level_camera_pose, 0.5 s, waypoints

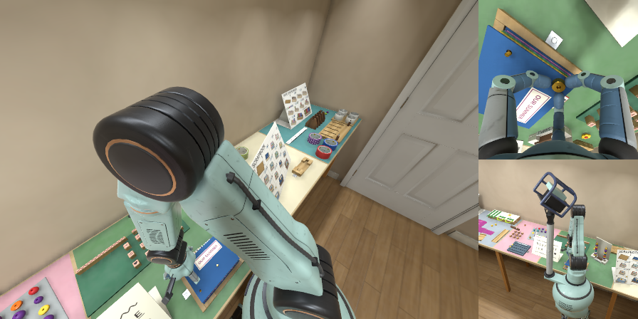R -189 690 158, -1 100 0, -81 -1 59, 25, tips 0 -21 132, 18 10 133, -17 11 133. Base. Camera 741, 0 67 74, 100 0 0
R453672289499600500419499559025t500500500i500500500m500500500 B500500500

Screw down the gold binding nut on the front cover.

R453672289499600500412499452027t500500501m499500500
